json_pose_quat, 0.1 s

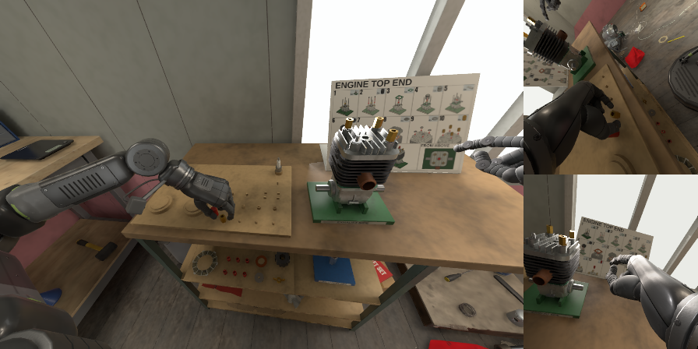R 528 -192 179, 29 48 -82, 92 9 38, 0, tips 33 78 94, 29 110 121, 5 40 64, -10 38 59, -22 37 55. L 373 284 36, 10 3 -99, -30 95 0, 16, tips 15 -25 124, 15 -68 125, 7 -43 74, -10 -40 66, -21 -40 59. Base. Head 25 30. Camera 166 39 411, 68 36 -64, 41 -91 -8
{"right": {"position": [0.528, -0.192, 0.179], "rotation": [0.043, -0.607, -0.737, -0.294], "gripper": 0.000, "thumb": [0.033, 0.078, 0.094], "index": [0.029, 0.110, 0.121], "middle": [0.005, 0.040, 0.064], "ring": [-0.010, 0.038, 0.059], "little": [-0.022, 0.037, 0.055]}, "left": {"position": [0.373, 0.284, 0.036], "rotation": [0.053, -0.151, 0.987, 0.007], "gripper": 0.016, "thumb": [0.015, -0.025, 0.124], "index": [0.015, -0.068, 0.125], "middle": [0.007, -0.043, 0.074], "ring": [-0.010, -0.040, 0.066], "little": [-0.021, -0.040, 0.059]}, "base": [0.000, 0.000, 0.000], "head": [0.435, 0.525]}

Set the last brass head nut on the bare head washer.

{"right": {"thumb": [0.032, 0.078, 0.094], "ring": [-0.010, 0.037, 0.059]}, "left": {"position": [0.373, 0.284, 0.030], "index": [0.015, -0.069, 0.125]}}
